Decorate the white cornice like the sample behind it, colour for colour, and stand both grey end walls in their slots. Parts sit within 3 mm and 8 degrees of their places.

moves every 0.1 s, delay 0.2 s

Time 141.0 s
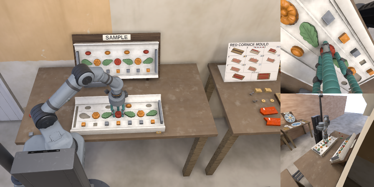C550 R465814473499600500505500400050e430699450

hold
R500500500500499500510
R500500500500499500508
hold
R500500500
R500499500500500500505
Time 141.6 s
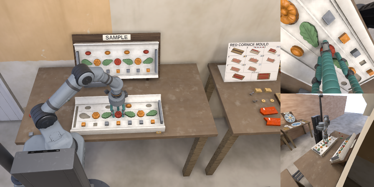C550 R465814473500600500506500400058e430699450

R500492500
R498484500500498500500
R489476504500495500500
R477473510500493500500
R463478516500492500500
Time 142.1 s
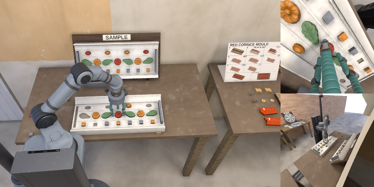C550 R464809474500600500508500400063e428696449

R454487520500492500500
R450494522500493500500
R450498522500493501500
R449500521500493501500
R449500521500492500500
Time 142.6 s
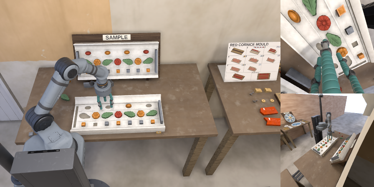C550 R442800483500600500522500403063e412689450

R449500522500492500500
R449500522500493501500e471504508
R450500522500493501500e471505507
R450500521500492500500e470505507
R449500522500492500500
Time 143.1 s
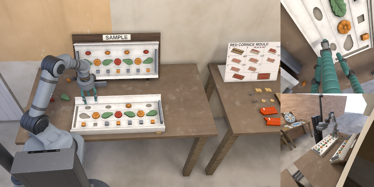C550 R414800495500600500536500407063e396688454

R449500522501492501500
R449501522501493501500
R450501522501493501500
R450503522500492500500
R452507521500492500500
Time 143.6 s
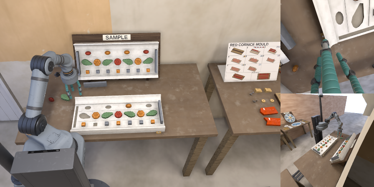C550 R387800507500600500549500413063e380692459

R459514517501493501500
R469519513501493501500
R483518508501494501500
R494516504501495501500
R500509502
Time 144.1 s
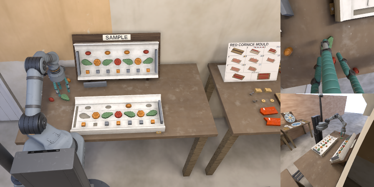C550 R365807516501600499561499420063e367700467

R501503500
hold
hold
R500504500
R500509499
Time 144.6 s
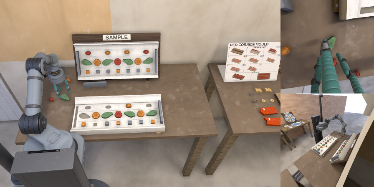C550 R365810517500600500563500422063e366703468

R500515499
R500517500
R500515501
R500511500
R500506500
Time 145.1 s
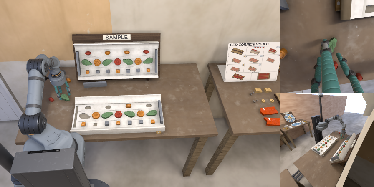C550 R365817517500600500563500422063e366706470

R500503500
hold
hold
R500500500500500500478
hold
hold
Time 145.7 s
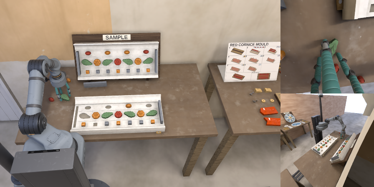C550 R365819517500600500563500422063e366708471

hold
hold
hold
hold
hold
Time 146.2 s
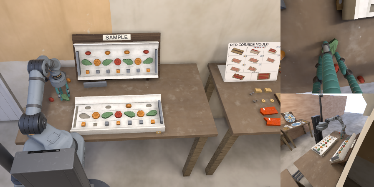C550 R365819517500600500563500422049e366708471

R500499500500500500490
R500492500
R501483499
R502472497500498500500e501483489
R506464494499496499500e502478486
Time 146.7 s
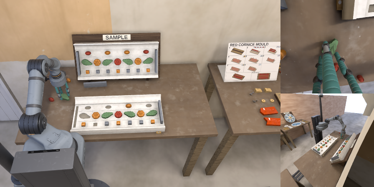C550 R365817517500600500563501422048e366707471

R516466483499495499500e507474481
R526474472499493500500
R533483464499492500500
R536490461499492500500
R537496460499492500500
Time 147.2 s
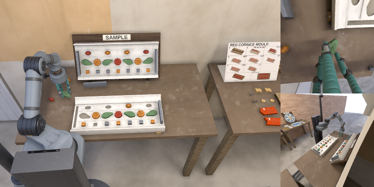C550 R373801508500600501570501429048e370694461

R537499460499492499500
R537500460499492499500
R537500460499492499500
R537503461499492499500
R535507464499493500500
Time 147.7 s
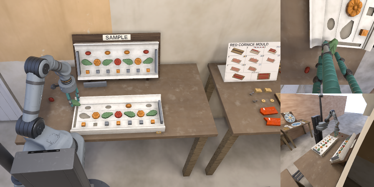C550 R392799486500600501580501440048e380684447

R526514474499494500500
R515520484499496499500
R506521493499498499500
R501516498
R501509500
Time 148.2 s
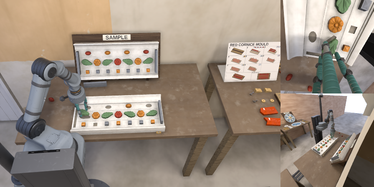C550 R406806472500600500586501449048e390682443

hold
R500500500500500500500
hold
hold
R500501501e499503498
R500503500
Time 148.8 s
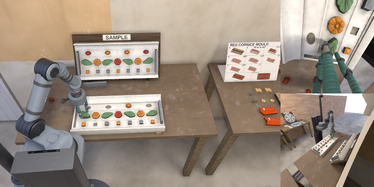C550 R406810472500600500586500450048e391685445

R500505499
R500505500500500499500
R500505501
R500504501
R500504500
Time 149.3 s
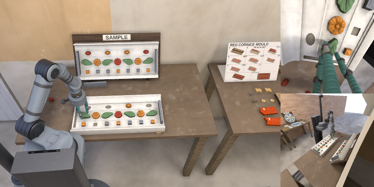C550 R406812472500600500586500450048e391687445

R500503500
R500502500
hold
hold
R500500500500500500510
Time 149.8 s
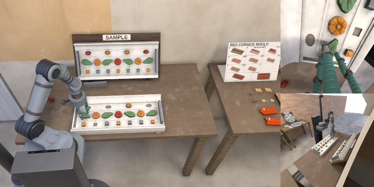C550 R406813472500600500586500450048e392688447

R500500500500500500507
hold
hold
R500499500
R499492500500501500500
R497485502500502500500
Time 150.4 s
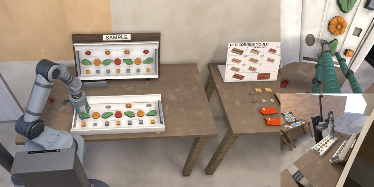C550 R406813472500600500586500450056e392688447

R486483508500504500500
R474485516500506500490
R463491522500506500500
R457497525500505500500
R455500527500506500500
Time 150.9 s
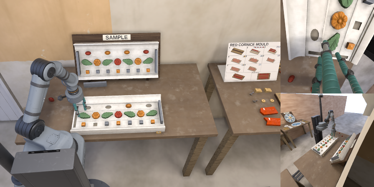C550 R400806476501600500583500445055e386684445

R455500528500506501500
R455501527500506501500
R455501527501506501500
R454500527501505501500
R455500527501505501500
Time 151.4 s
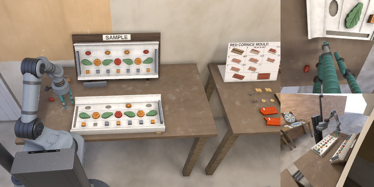C550 R377806490501600499577498436046e371688451

R456500528501506501500
R457501527501506501500
R463503523501506501500
R470506518501505501500
R482508512501504501500
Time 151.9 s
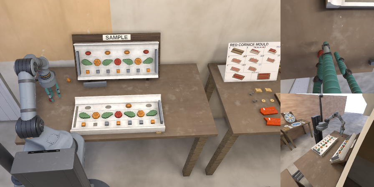C550 R352806505501600499569499428046e358696459

R491510506501503501500
R498507502
hold
hold
R500500501500500500500
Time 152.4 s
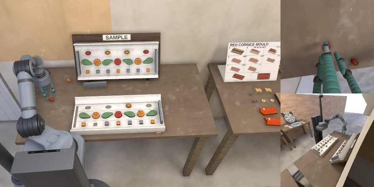C550 R343810511501600500564500423046e353702463

hold
R500500500
hold
R500504500e498507499
R500510500e498509501
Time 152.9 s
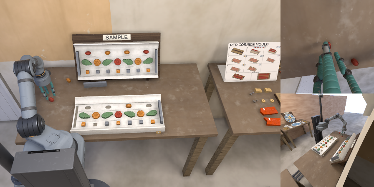C550 R343810511500600500564500423046e353702463

R500516500
R501518501
R500516500
R500511500
R500506499
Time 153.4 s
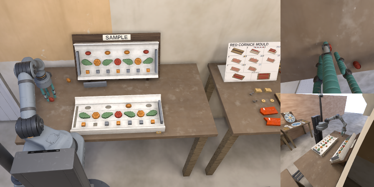C550 R343816511500600500564499423046e353707464

R500503500
hold
hold
R500500500500500500478
hold
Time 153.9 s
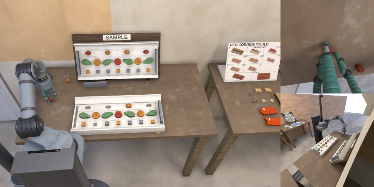C550 R343820511500600500564500423046e352709465

hold
hold
hold
hold
hold
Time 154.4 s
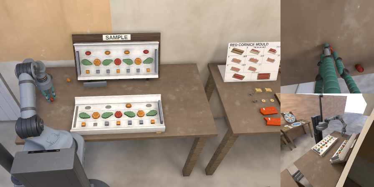C550 R343820511500600500564500423032e352709465

hold
R500499500500500500490
R500492500
R502482500500499500500
R510472499500498500500
R520466498499497500500
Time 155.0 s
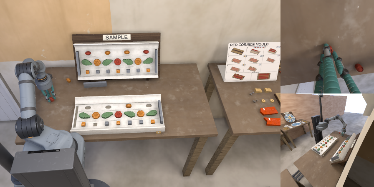C550 R343818511500600500564500423031e353708465

R533467497499497500500
R543473496499497500500
R550481495499497500500
R552487495499497500500
R554492495500497500500
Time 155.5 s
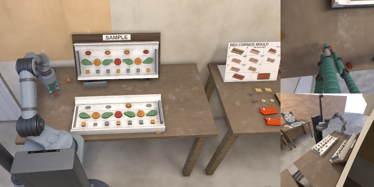C550 R357802509500600500568500427031e361695460

R554495495500497500500
R554497495499497499500e528497498
R555499495499497499500
R554500495500497499500
R554500495500497500500
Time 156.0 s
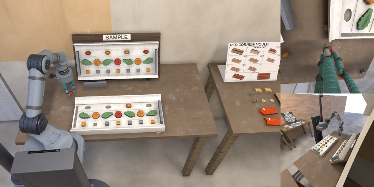C550 R386798506499600500572500431031e378689459

R555500495500497500500
R555500495500497500500
R554500495500497499500
R554500495500497499500
R554500495500497499500
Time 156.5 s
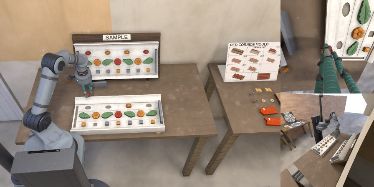C550 R415798504499600500576501435031e396689460

R555500495500497500500
R555500495500497500500
R554500495500497500500
R554500496500497499500e534511502
R554500495500497499500e534513501
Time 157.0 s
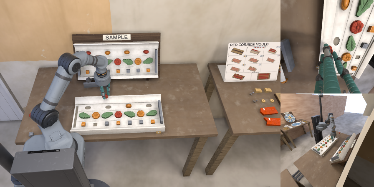C550 R445798500499600500580500440031e415691462

R554500495500497499500
R555500495501497499500
R555501495501497500500
R554501495501497500500
R554501496500497499500
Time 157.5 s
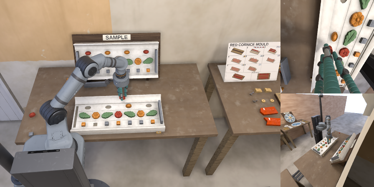C550 R474798498500600499583500445031e435697463

R554502496500497499500
R554506496501497500500
R551510495501497500500
R540518496501497499500
R527523498501497499500
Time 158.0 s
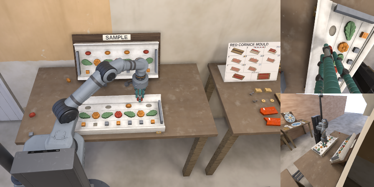C550 R504799495499600499586500450031e459707463

R512522500501498499500
R503516501501498499500
R499509500
hold
R500500500
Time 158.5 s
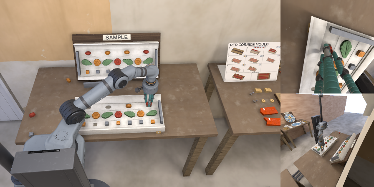C550 R517809494500600500589500454031e470717462

hold
hold
R500502500
R500504500499501500500
R500505500
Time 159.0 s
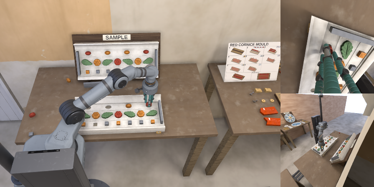C550 R517810494500600500589500454031e470718462

R500505500
R501504500
R501504500
R500504500
R500504500
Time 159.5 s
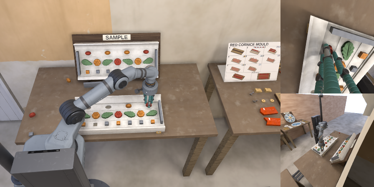C550 R517812494500600499588499453031e471720463

hold
hold
R500501500500500500510
R500501500500500500507
hold
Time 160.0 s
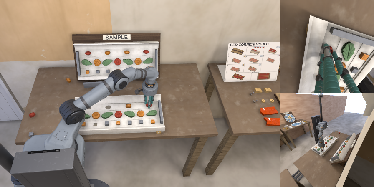C550 R517814494500600499588500453031e471720463

hold
R500499500500500500503
R500491500500498500500
R497483499500497500500
R484482495500495500500
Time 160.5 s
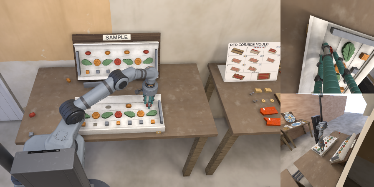C550 R517814494500600499588500453038e471720463

R469485491500494500500e471476497
R456490488499493500500
R449495485499492500500
R447499484499492501500
R447500484499493501500
